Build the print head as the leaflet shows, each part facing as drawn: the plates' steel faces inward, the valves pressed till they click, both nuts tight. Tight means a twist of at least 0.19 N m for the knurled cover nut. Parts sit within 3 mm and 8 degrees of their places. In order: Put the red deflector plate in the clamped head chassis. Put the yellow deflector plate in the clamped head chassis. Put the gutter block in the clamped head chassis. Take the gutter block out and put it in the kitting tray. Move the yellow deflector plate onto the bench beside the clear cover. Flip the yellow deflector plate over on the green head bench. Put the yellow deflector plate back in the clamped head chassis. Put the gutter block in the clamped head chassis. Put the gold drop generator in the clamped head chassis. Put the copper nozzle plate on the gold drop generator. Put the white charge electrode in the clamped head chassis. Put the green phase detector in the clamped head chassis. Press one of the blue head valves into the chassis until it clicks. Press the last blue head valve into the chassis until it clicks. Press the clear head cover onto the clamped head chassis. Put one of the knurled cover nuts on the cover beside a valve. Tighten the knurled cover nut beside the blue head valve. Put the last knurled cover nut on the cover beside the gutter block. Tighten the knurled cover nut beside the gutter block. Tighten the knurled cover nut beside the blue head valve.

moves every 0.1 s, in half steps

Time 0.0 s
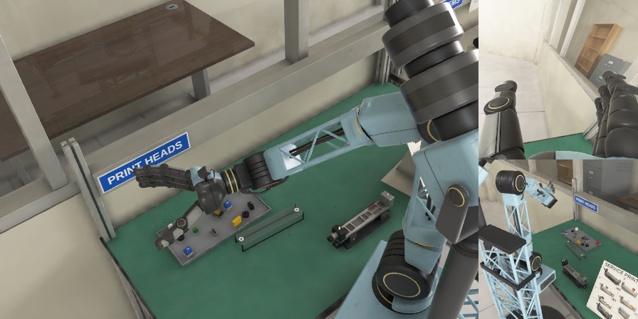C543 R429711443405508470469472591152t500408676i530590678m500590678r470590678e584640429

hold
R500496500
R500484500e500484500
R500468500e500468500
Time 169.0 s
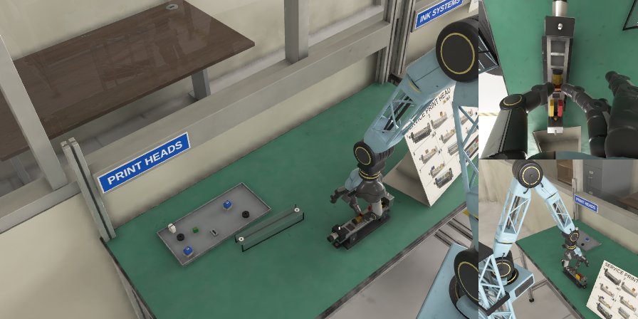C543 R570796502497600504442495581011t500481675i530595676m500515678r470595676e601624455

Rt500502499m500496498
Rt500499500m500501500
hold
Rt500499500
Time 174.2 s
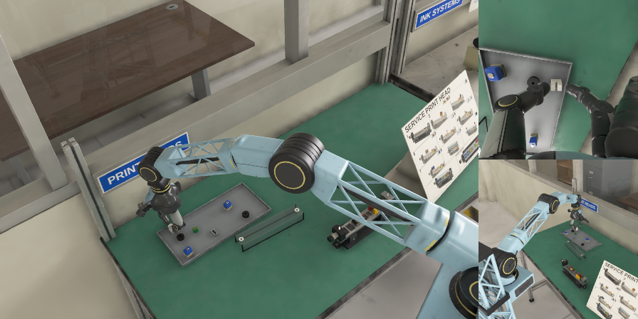C543 R415807511497600503432496573028t500473676i530625657m500524678r470623659e517700464

R500510500t500508500
Rt500505500m500494500r500502498
R501500498t500505500m500494500
Rt500504499i500499501m500491497r500501499
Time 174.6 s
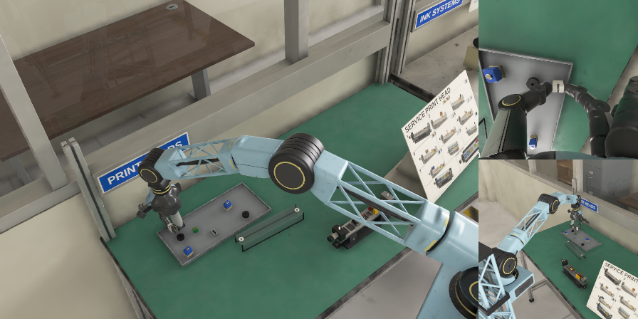C543 R415808511497600503432496573019t500478676i530625657m500520679r470622660e517701464

R504500497t500509496i500495504m500483492r500498502
Rt500514494i500491507m500476489r500494505
Ri500492506r500492506
R500500500t500515494i500492506r500492506
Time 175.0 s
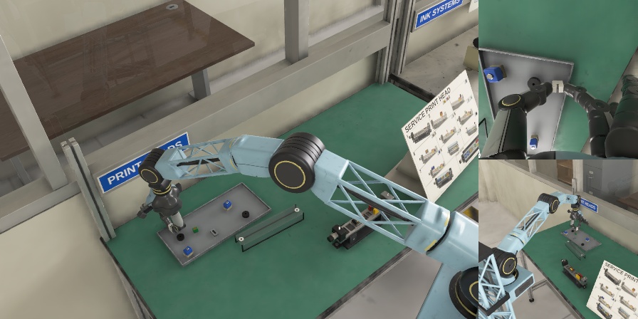C543 R415808511497600503432496573016t500478675i530616664m500518678r470613667e517700464

Ri500492505r500494504
Ri500492505r500498501
R500498500i500492505
R500492500i500492505r500502498
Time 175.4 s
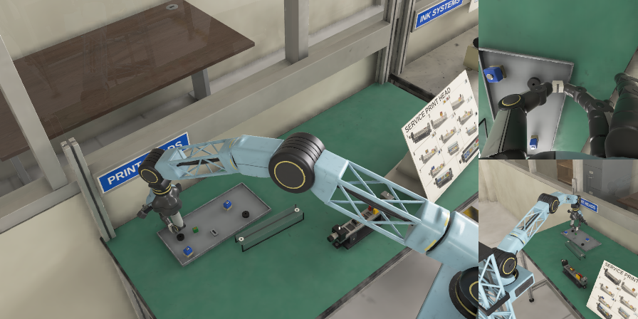C543 R415808511497600503432496573016t500479675i530608669m500518678r470604673e517700464

R500484500i500492505
R500472500i500491504
R500464500
R501474498i500495502
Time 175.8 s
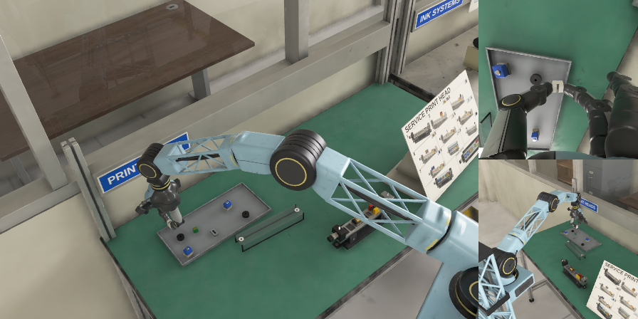C543 R415802511497600503432495573016t500479675i530596675m500518678r470602674e518697463

hold
R500500500
hold
hold
hold
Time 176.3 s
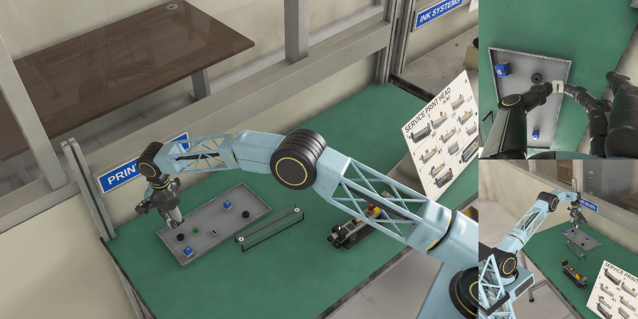C543 R415801511497600503432496573016t500479675i530595676m500518678r470602674e518697463

R526474498502502501500
R554452497
R576448498503502504500
R583470497503502506500
